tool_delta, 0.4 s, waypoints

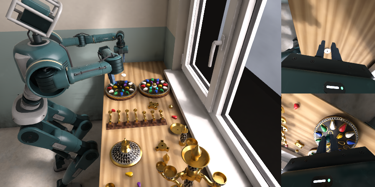R -184 707 1146, 19 97 -15, -68 24 69, 14. L -151 723 1499, 1 100 0, 100 -1 1, 21. Base. Camera 1505, 0 57 82, 100 0 0

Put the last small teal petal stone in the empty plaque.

R494506540500499493494 L499500500 B500500500
